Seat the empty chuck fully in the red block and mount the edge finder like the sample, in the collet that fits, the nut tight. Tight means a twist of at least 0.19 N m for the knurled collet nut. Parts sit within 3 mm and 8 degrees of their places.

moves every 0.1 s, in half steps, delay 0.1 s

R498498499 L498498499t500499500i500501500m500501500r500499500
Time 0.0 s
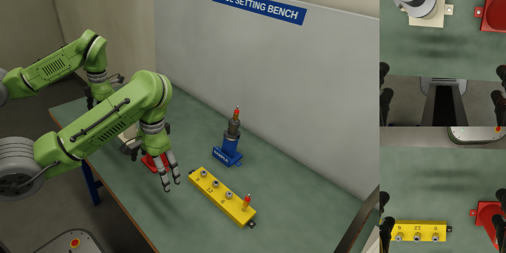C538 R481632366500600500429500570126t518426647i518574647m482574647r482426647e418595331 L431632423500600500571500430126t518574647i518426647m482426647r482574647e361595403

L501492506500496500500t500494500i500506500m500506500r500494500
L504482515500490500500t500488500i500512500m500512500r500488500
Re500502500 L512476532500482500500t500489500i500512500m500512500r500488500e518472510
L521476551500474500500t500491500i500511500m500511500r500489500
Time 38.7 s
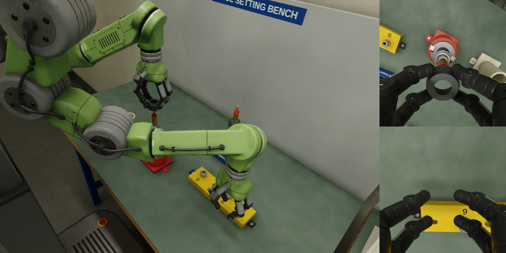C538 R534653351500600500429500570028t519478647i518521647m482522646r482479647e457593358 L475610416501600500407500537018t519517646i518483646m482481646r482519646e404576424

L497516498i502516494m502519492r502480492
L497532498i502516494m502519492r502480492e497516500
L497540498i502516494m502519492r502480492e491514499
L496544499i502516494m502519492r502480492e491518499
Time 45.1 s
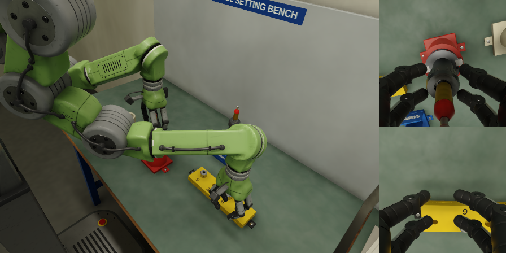C538 R534653351500600501429500570028t519478647i518521647m482522646r482479647e457592358 L475632416500600500444499583038t519527646i518473646m482473647r482527646e402592425

L498498499501394498500e502502501
L497500500501394498500e500502500
L497498500498396499500e499500502
L496498499498394499500
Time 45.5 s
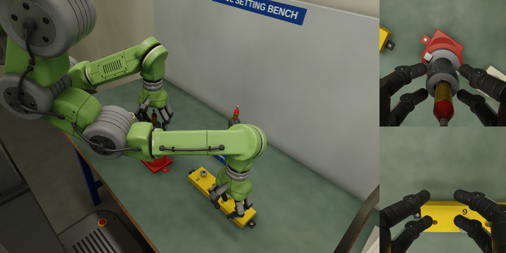C538 R534653351500600501429499570028t519478647i518521647m482522646r482479647e457593358 L475632416500600501401500516038t519527646i518473646m482473647r482527646e402593425

L496500499500400500500t499499500i500502500m500503500r500498500
L498498499500438500500t500493500i500507500m500505500r500493500
L497498500501478498500t500491500i500510500r500491500
Lt500496500i500504500m500505500r500496500
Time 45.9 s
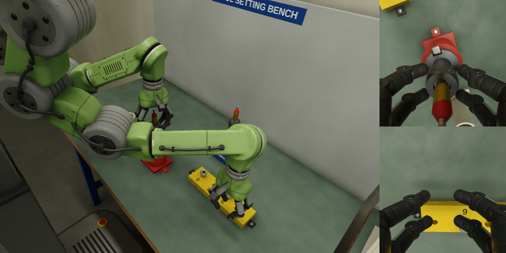C538 R534653351500600501429499570028t519478647i518521647m482522646r482479647e457593358 L475632416500600500409500459031t519523646i518476646m482476646r482524646e403595425

L497500500500500500500t500496500i500504500m500505500r500496500
L497500500t499500500i500501500m500501500r500499500
Lt500491497i500515495m500514495r500485495
Lt500484494i500524490m500523490r500476490
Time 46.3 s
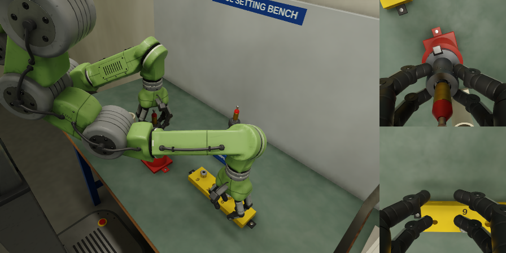C538 R534653351500600501429499570028t519478647i518521647m482522646r482479647e457593358 L475632416500600500409500458025t518520646i518479647m482479647r482521647e403595425

Li500524490m500523490
Lt500487495i500521492m500520492r500480492
L496500499t499487494i500521491m500521491r500479491
Lt499486494i500522491m500522491r500478491
Lt499485494i500524490m500523490r500477490
Lt500486494i500523490r500478490
Lt500489496i500519493m500518493r500482493
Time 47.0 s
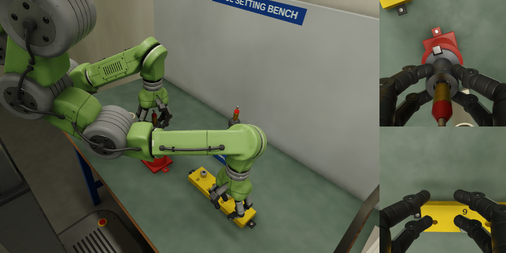C538 R534653351500600501429499570028t519478647i518521647m482522646r482479647e457593358 L475632416500600500409500459019t519517645i518482646m482481646r482517645e403595425

L497500500500524500500t500487494i500522491m500521491r500479491
L494500501500566500500t499487495
L494500501500596500500
L494500501500604500500i500522491
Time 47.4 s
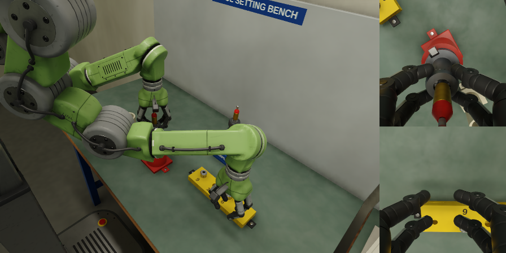C538 R534653351500600501429499570028t519478647i518521647m482522646r482479647e457593358 L475632416500600500400500490019t519517645i518481646m482481645r482517645e402594425

L494500501500604500500
L496500502500606500500
L496500502500606500500
L494500501502606501500
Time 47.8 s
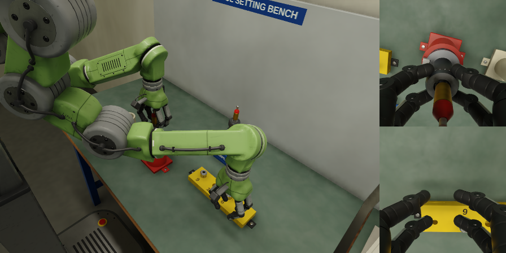C538 R534653351500600501429499570028t519478647i518521647m482522646r482479647e457593358 L475632416500600500424500565019t519517645i518481646m482481645r482517645e401591425

L496500502502606501500m500520492r500480492
L496500502500604500500
L494500501500604500500
L496500502500606500500
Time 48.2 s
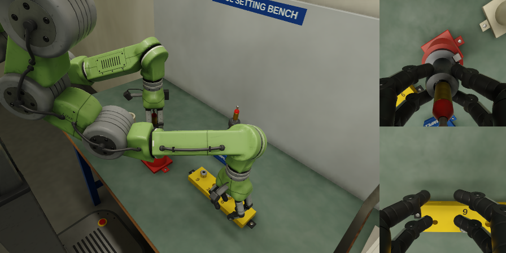C538 R534653351500600501429499570028t519478647i518521647m482522646r482479647e457593358 L475632416500600500494500600019t519517645i518481646m482481646r482518645e401587425

L496500502500606500500t499488495i500521492m500519493r500480492
L496500502500606500500
L496500502501606498500
L496500502501604498500
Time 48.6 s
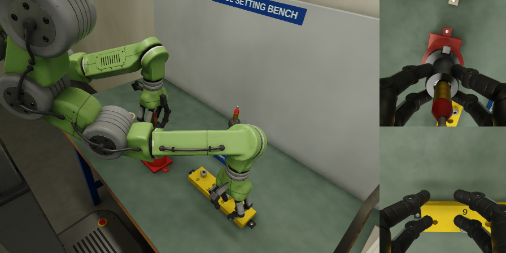C538 R534653351500600501429499570028t519478647i518521647m482522646r482479647e457593358 L475632416500600500568500574019t519517645i518481646m482481646r482518646e400584425

L496500502500604500500
L496500502500606500500
L496500502500606500500
L496500502501606498500e501496498
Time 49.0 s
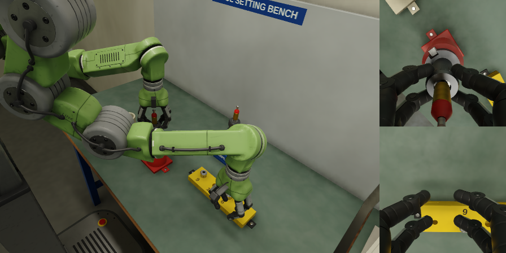C538 R534653351500600501429499570028t519478647i518521647m482522646r482479647e457593358 L475632416500600500600500503019t519517645i518482646m482481646r482518646e399580425

L497500500501606498500e501502498
L497500500500604500500e503502500
L497500500500604500500
Re500498500 L497500500500604500500e500500500
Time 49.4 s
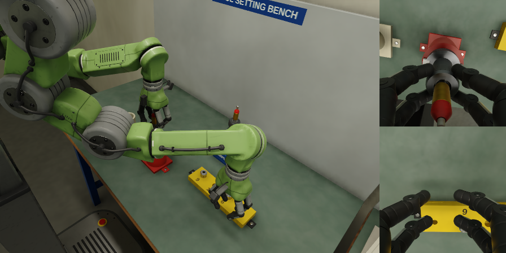C538 R534653351500600501429499570028t519478647i518521647m482522646r482479647e457593358 L475632416500600500572500430019t519517645i518482646m482482646r482518646e399580425

L497500500500606500500e501506498
L497500500500606500500
L497500500500582500500t500493498i500511497m500510497r500490497
L497500500500540500500t500501500i500501500m500501500r500499500
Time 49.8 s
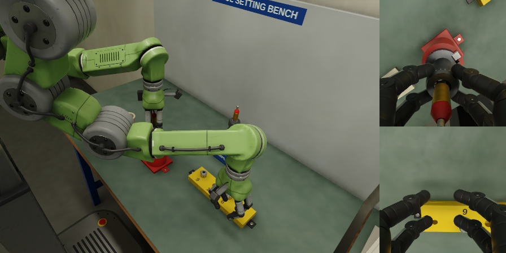C538 R534653351500600501429499570028t519478647i518521647m482522646r482479647e457593358 L475633416500600500501500400020t519517645i518482646m482482646r482518646e399579425

L496500502500506500500i500499500m500499500r500501500
L496502502500484500500t500501500i500499500m500498500r500501500
L496502502500456500500t500501500i500498500m500498500r500501500
L496502502500422500500t500502500i500497500m500497500r500502500
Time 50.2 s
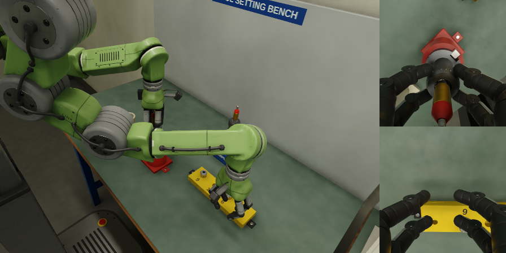C538 R534653351500600501429499570028t519478647i518521647m482522646r482479647e457593358 L475633416500600500501500400024t519520646i518480646m482480646r482520646e399579425

L497502500500400500500t499506500i500493500m500494500r500506500
L497500500501392498500t499507500i500493500r500507500
L497498500501392498500i500496500
L498498499500394500500t500502500r500502500
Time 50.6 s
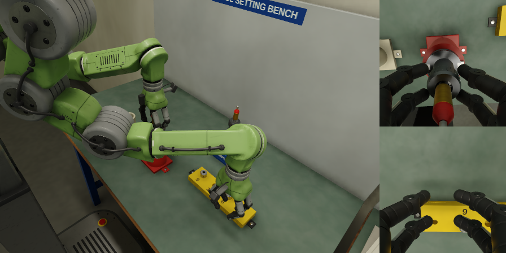C538 R534653351500600501429500570028t519478647i518521647m482522646r482479647e457593358 L475633416500600500569500427037t518527646i518474646m482474646r482526646e400583425

L498498499500394500500
L496498499500394500500
L497498500500394500500
L497500500500392500500
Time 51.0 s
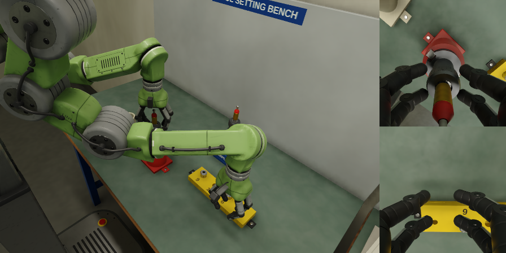C538 R534653351500600501429499570028t519478647i518521647m482522646r482479647e457593358 L475633416500600500600500500038t518528646i518473646m482473646r482527646e400587425

L497500500500392500500
L497498500500394500500
L497500500500394500500
L498500499500394500500
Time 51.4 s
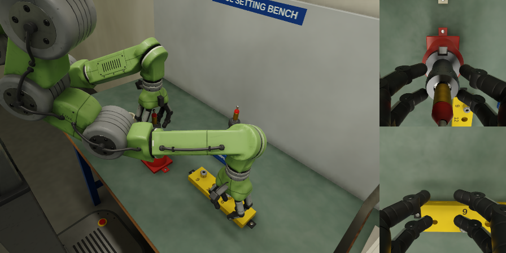C538 R534653351500600501429499570028t519478647i518521647m482522646r482479647e457593358 L475633416500600500568500574038t518528646i518473646m482473646r482527646e401591425

L497498498500394500500e504504498
L496498499500394500500
L497500500500394500500e502498501
Re500506500 L497500500500394500500e500494500
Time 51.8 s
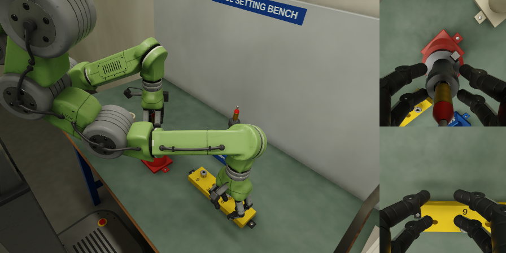C538 R534653351500600500429499570028t519478647i518521647m482522646r482479647e457592358 L475633416500600500493500600038t518528646i518473646m482473646r482527646e402593425

L497498500500394500500
L497500500500394500500e504504501
L499498502500392500500e502498501
L496498499500392500500e502500501
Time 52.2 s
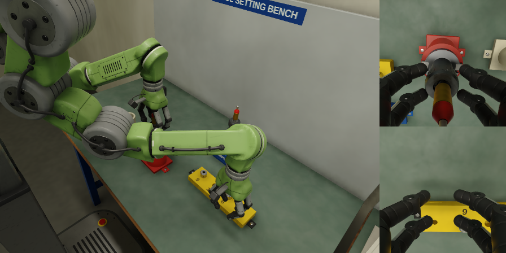C538 R534653351500600501429499570028t519478647i518521647m482522646r482479647e457593358 L475633416500600500422500563038t518528646i518473646m482473646r482527646e402593425

L496498499500394500500e500500500
L498498499501394498500e500498500
L497500500501394498500
L497500500500394500500
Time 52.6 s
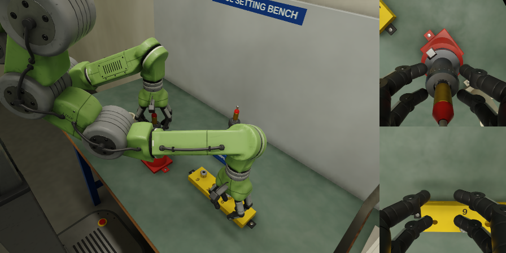C538 R534653351500600501429499570028t519478647i518521647m482522646r482479647e457593358 L475633416500600500401500486038t518527646i518473646m482473646r482527646e402593425

L497498500498416499500t500496500i500505500m500505500r500495500
L497498500500460500500t500490500i500509500m500509500r500490500
L497500500500490500500t500494499i500509498m500509498r500491498
Lt500500501i500501500m500500501r500499500
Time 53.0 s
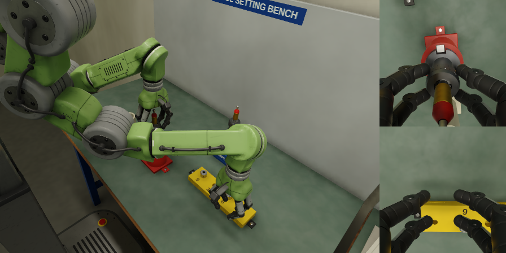C538 R534653351500600501429499570028t519478647i518521647m482522646r482479647e457593358 L475633416499600500419499441027t518522646i518478646m482479646r482521646e403596425

Lt500499500i500502500m500502500r500498500
Lt500487496i500518494m500516494r500483494
Lt500476490i500532485m500532485r500468485
L497498500500524500500t500481492i500527488m500526488r500474488
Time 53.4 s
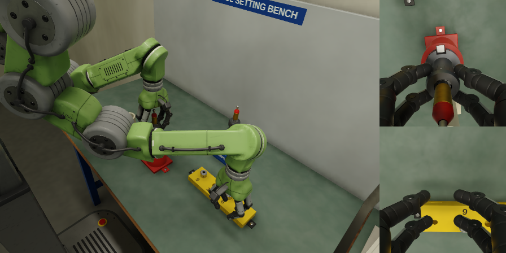C538 R534653351500600501429499570028t519478647i518521647m482522646r482479647e457593358 L475633416500600500419500441024t518520646i518480646m482482645r482518646e403596425

L498496499500568500500t500484493i500525489m500521491r500478490
L498496499500600500500t499485494i500523490m500518492r500481492
L497496498500608500500i500524490m500519492r500480492
L497496498500608500500t499483493i500526488m500521490r500478490
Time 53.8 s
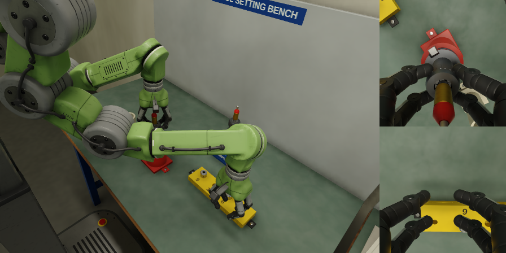C538 R534653351500600501429499570028t519478647i518521647m482522646r482479647e457593358 L475633416499600500400499493023t519519646i518480646m482484645r482516645e403594425

L497498498498610499500t499482492i500528487m500523489r500476488
L497498498498610499500t499481492i500529487m500524489r500475488
L496496499500608500500i500528487
L496496499500608500500t499482492m500523489r500476489
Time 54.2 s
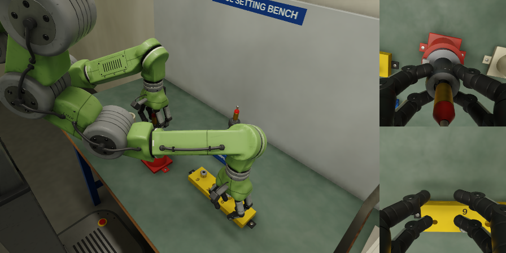C538 R534653351500600501429499570028t519478647i518521647m482522646r482479647e457593358 L476633416500600500428500569022t519519646i518481646m482484645r482516645e402591425

L496496499500608500500i500527488
L494496498500610500500t499483493m500523490r500477490
L494496498500610500500
L496498499500608500500
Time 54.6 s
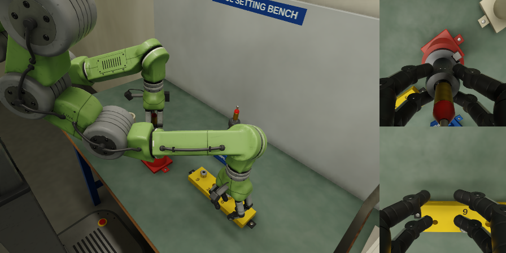C538 R534653351500600501429499570028t519478647i518521647m482522646r482479647e457593358 L476633416500600500503500600022t519519646i518481646m482484645r482516645e401587425

L494498501500608500500
L494496501500608500500i500526488m500522490r500478490
L494498501500608500500
L494498501500610500500
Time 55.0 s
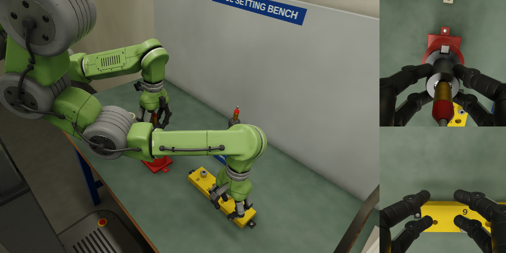C538 R534653351500600501429499570028t519478647i518521647m482522646r482479647e457593358 L476633415500600500575500566022t519519646i518481646m482484645r482516645e400584425

L494496501500610500500
L496496502500608500500
L496498502500608500500e499496502
L496498502500608500500
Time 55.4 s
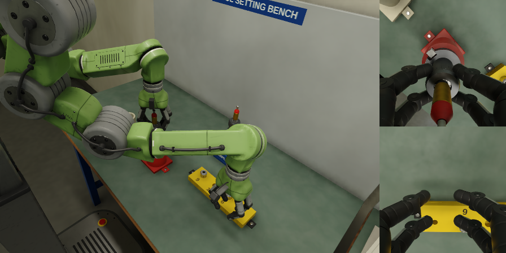C538 R534653351500600501429499570028t519478647i518521647m482522646r482479647e457593358 L475633415500600500599500488022t519519646i518481646m482484645r482516645e399580425

L496496502500608500500e500498500
L496498502500610500500m501521491r501478490
Re500498500 L498498503500610500500e500500500
L498496503500608500500e502504501
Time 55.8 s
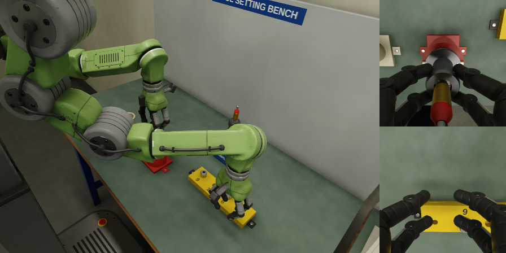C538 R534653351500600501429500570028t519478647i518521647m482522646r482479647e457594358 L475633416500600500558500418022t519519646i518481646m482484645r482516645e399580425

L499496502500608500500
L499498502500586500500t500491497i500514495m500511496r500488496
L497496500498542499500t500501500i500501500m500501500r500499500
L497496500500506500500i500499500m500499500r500501500
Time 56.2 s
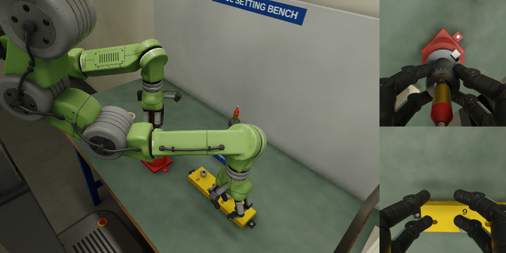C538 R534653351500600501429499570028t519478647i518521647m482522646r482479647e457593358 L475633416500600500492500400023t519520646i518480646m482483645r482517646e399579425

L500498500500486500500t500501500i500499500m500499500r500501500
L498498499500458500500t500501499i500498499m500498499r500501499
L498496499501420498500t500502500i500498500m500498500r500502500
L500498500501398498500t499505500i500495500m500493500r500507500
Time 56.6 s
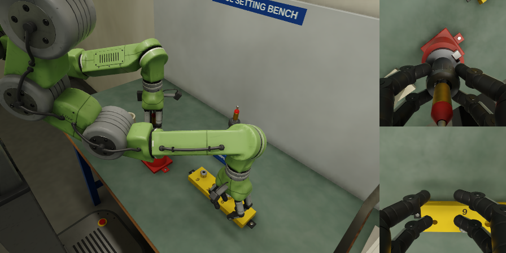C538 R534653351500600501429499570028t519478647i518521647m482522646r482479647e458593358 L475633416500600500515500401028t519522646i518478646m482480646r482519646e399579425

L497500500500392500500i500495501m500492501r500508501
L497500500500392500500m500492501r500508501
L497498500500392500500i500498500m500497500r500503500
L496498499500392500500
